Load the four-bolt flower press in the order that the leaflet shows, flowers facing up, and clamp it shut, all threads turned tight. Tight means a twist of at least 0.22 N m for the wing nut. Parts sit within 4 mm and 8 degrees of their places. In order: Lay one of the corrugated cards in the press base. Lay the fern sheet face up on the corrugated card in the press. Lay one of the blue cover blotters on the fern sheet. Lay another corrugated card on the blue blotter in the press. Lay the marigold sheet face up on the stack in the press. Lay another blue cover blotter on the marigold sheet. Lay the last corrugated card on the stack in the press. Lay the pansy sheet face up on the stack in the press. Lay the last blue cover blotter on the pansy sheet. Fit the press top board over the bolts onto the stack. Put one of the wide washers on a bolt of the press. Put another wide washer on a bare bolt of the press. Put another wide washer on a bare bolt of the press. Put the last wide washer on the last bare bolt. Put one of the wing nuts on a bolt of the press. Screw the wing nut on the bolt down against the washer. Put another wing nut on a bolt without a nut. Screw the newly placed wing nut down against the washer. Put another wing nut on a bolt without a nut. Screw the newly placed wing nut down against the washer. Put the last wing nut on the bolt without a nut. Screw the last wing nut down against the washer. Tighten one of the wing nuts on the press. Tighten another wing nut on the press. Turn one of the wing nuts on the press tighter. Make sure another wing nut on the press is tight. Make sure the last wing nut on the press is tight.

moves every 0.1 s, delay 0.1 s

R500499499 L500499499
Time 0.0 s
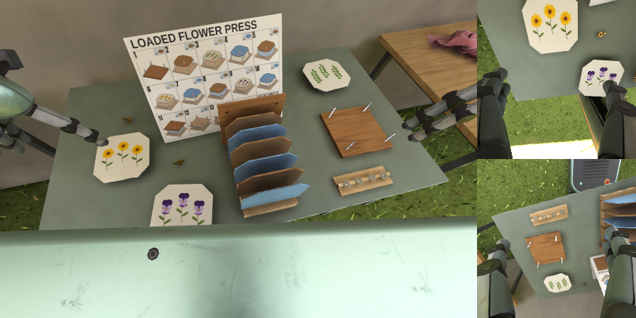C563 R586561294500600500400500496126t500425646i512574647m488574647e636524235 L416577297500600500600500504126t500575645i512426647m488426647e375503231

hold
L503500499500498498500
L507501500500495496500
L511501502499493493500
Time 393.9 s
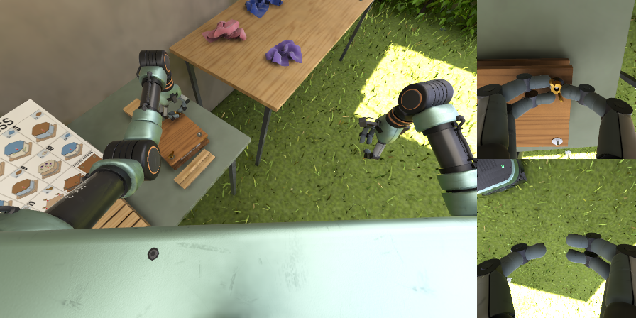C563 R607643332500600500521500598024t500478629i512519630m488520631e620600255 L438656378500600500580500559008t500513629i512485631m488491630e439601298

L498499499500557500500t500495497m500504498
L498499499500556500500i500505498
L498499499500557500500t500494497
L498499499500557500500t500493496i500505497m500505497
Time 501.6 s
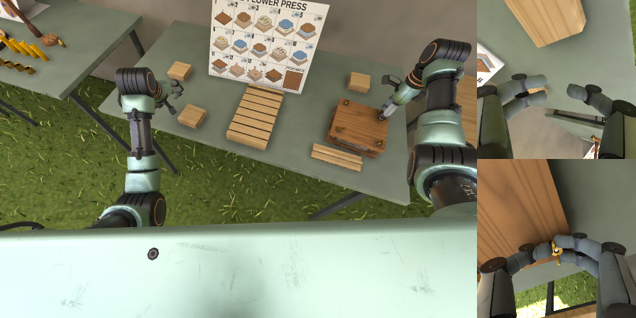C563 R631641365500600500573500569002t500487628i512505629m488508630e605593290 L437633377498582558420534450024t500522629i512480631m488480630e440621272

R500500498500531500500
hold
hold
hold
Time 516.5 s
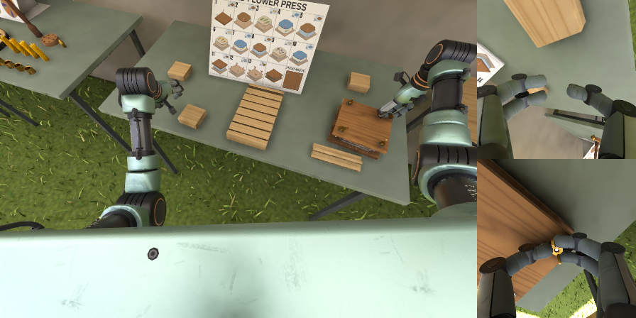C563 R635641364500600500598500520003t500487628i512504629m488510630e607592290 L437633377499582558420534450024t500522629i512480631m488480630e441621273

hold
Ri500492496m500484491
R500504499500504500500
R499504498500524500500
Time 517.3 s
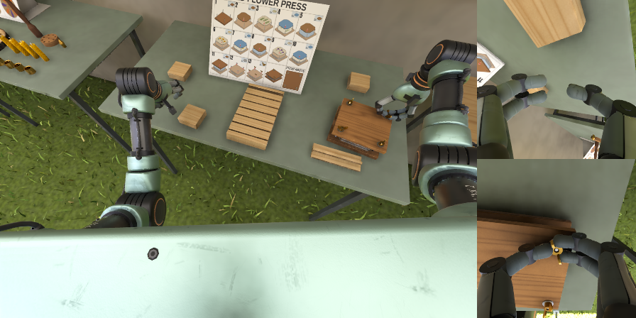C563 R635641364500600500595500469003t500487628i512504629m488510630e607592290 L437633377499582558420534450024t500522629i512480631m488480630e441621273

hold
R499504498500523500500
R499504498500541500500
R499504498500531500500
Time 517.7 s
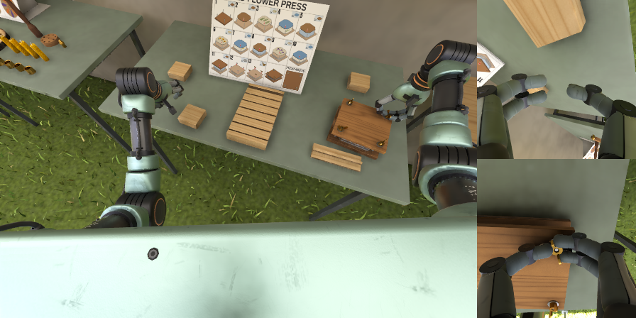C563 R635641364500600500589500455003t500487628i512504629m488510630e607592290 L437633377499582558420534450024t500522629i512480631m488480630e441621273

R498503498500512500500
Ri500495498m500483490
hold
R498503498499503500500
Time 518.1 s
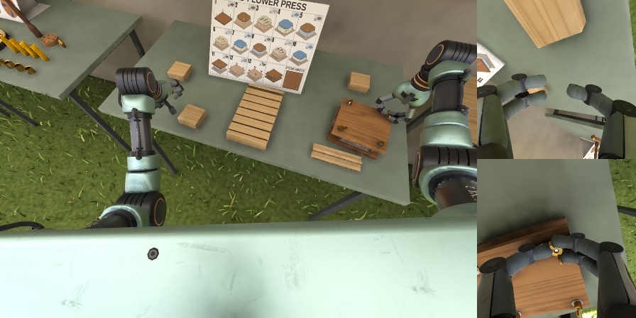C563 R635641364500600501574500433002t500487628i512502629m488511630e607592289 L437633377498582558420534450024t500522629i512480631m488480630e440621273

R498503498499516500500
R498503498500528500500
R498503498500522500500
hold
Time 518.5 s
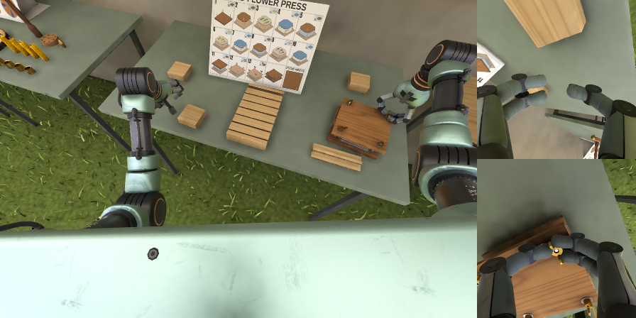C563 R635641364500600500564500423002t500487628i512502629m488511630e607592289 L437633377498582558420534450024t500522629i512480631m488480630e440621273

R497503498500503500500
Rt500515491i500498499m500482491
hold
R497503498500503500500
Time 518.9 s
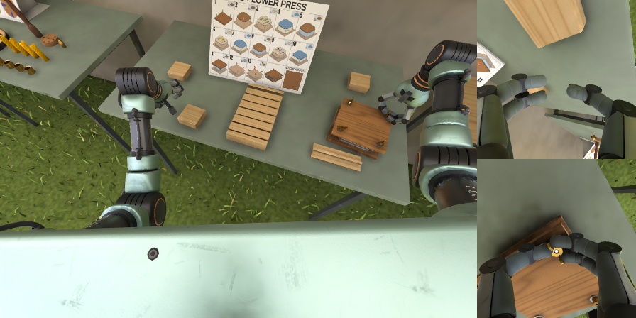C563 R635641364500600501553500415002t500487628i512501629m488512630e607592289 L437633377498582558420534450024t500522629i512480631m488480630e440621273

R497503498500508500500
R497503497500512500500
R496503497499510500500
hold
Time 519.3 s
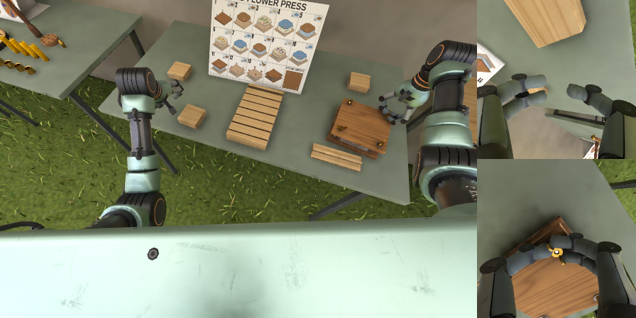C563 R635641364500600501548501412002t500487628i512501629m488513630e607592289 L437633377498582558420534450024t500522629i512480631m488480630e440621273

Ri500500501m500481490
hold
Rt500511493m500485493
Rt500504498i500500499m500494498
R497502499t500499500m500500501
R497501499t500498500i500502499m500501500
R497499499t500496500i500504500m500502500
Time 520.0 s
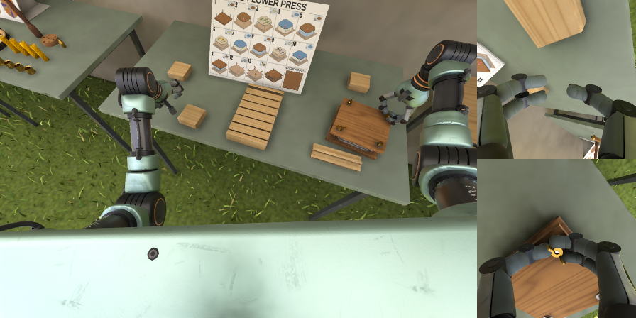C563 R635641363500600500543500410004t500486629i512500629m488514630e607592289 L437633377498582558420534450024t500522629i512480631m488480630e440621273

R497491498501497500500t500496500i500505500m500503500
R497481498501493500500t500492502i500515502m500507501
R497475498500492500500t500497501i500514502m500507500
R498476497500493500500i500512502m500504500
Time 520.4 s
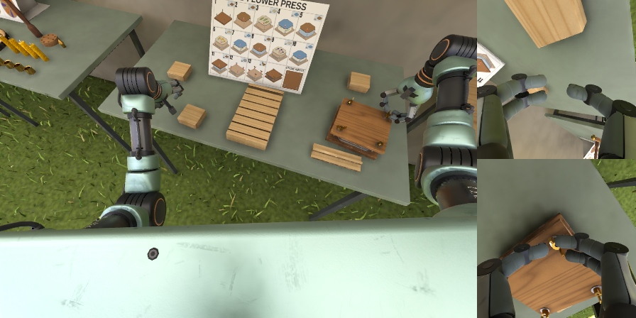C563 R634636363500600500549500413018t500480630i512509629m488520631e608592288 L437633377498582558420534450024t500522629i512480631m488480630e440621272

R499485498500495500500m500498500
hold
R499499499
Rm500498500
